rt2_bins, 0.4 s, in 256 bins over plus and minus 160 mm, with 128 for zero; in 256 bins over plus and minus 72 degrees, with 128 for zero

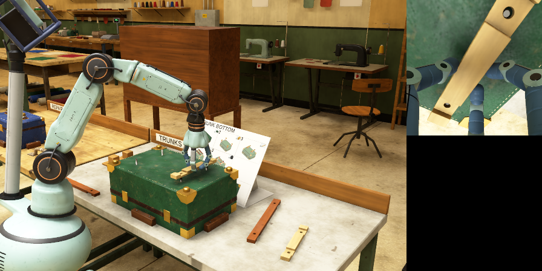R 328 -334 206, 1 7 -100, -1 -100 -7, 31, tips 0 -28 147, 17 13 144, -15 13 144. Base. Camera -690 -1265 774, 72 63 -31, 66 -75 -1

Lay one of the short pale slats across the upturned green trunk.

0 128 128 126 128 128 128 228 128 128 128 128 128 128 128 128 128 128 128 128
